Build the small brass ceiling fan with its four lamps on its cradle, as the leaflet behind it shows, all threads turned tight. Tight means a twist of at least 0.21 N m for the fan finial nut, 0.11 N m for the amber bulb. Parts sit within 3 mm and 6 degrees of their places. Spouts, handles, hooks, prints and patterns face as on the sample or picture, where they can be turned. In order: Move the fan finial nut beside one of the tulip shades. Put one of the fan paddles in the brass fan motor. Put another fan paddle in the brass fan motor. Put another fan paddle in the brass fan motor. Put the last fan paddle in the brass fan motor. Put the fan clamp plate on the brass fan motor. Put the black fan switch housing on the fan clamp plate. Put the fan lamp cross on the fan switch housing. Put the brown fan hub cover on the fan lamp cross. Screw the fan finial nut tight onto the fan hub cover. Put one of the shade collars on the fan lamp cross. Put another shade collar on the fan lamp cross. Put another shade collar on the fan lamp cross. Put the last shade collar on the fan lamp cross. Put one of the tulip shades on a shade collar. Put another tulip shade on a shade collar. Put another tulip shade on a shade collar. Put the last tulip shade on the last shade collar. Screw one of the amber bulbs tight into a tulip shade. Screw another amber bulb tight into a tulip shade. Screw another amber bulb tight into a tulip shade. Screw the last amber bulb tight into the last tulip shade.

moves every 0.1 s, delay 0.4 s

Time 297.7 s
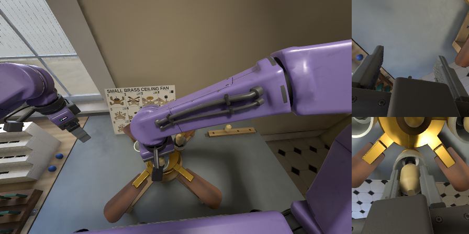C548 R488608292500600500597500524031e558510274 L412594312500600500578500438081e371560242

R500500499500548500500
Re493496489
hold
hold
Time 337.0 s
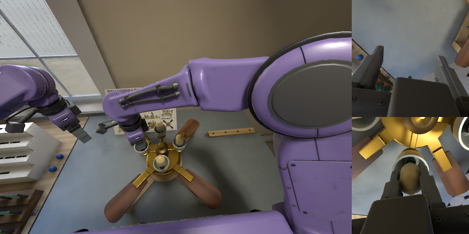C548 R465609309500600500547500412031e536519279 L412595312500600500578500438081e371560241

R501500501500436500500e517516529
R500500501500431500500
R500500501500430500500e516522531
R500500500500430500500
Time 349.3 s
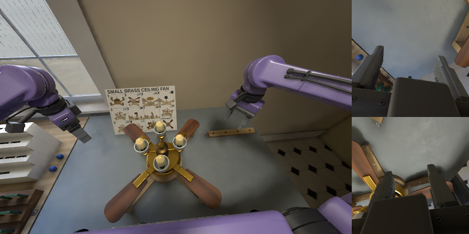C548 R561595327500600500568500427053e621541269 L412595312500600500578500438081e371560242

hold
hold
hold
hold
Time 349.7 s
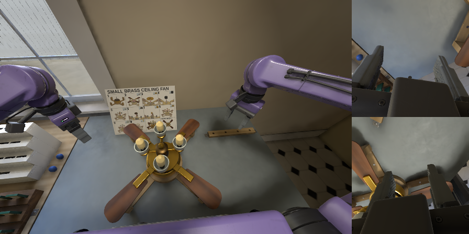C548 R561595328500600500568500427053e622542269 L412595312500600500578500438081e371560242

hold
hold
hold
hold
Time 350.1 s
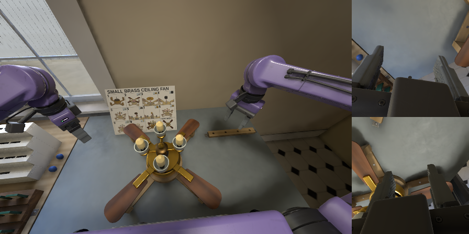C548 R561595328500600500568500427053e621542269 L411595312500600500578500438081e371560242

hold
hold
hold
hold
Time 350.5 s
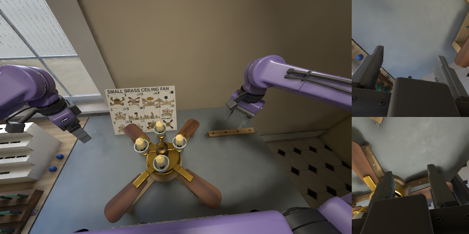C548 R561595328500600500568500427053e621542269 L411595312500600500578500438081e371560242

done
